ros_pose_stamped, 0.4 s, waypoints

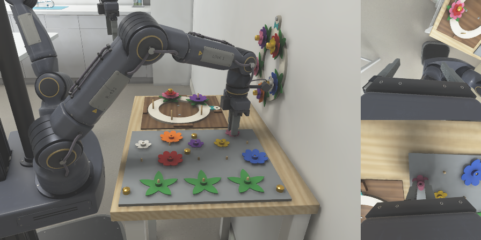R 578 -203 26, 0 0 -100, -20 -98 0, 19. L 299 278 252, 0 0 -100, 0 -100 0, 110. Base. Camera 127 -875 473, 33 82 -47, 93 -37 1
right_pose: {position: {x: 0.5780, y: -0.2033, z: 0.0260}, orientation: {x: -0.995, y: 0.099, z: 0.001, w: 0.001}}
right_gripper: {position: 0.0187}
left_pose: {position: {x: 0.2990, y: 0.2780, z: 0.2516}, orientation: {x: 1.000, y: 0.000, z: -0.001, w: 0.000}}
left_gripper: {position: 0.1100}
base: {forward: 0.0000, left: 0.0000, turn_left: 0.000}

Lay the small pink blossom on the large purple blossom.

right_pose: {position: {x: 0.5779, y: -0.2033, z: 0.0261}, orientation: {x: -0.995, y: 0.099, z: 0.001, w: 0.001}}
right_gripper: {position: 0.0157}
left_pose: {position: {x: 0.2991, y: 0.2781, z: 0.2515}, orientation: {x: 1.000, y: 0.000, z: -0.001, w: 0.000}}
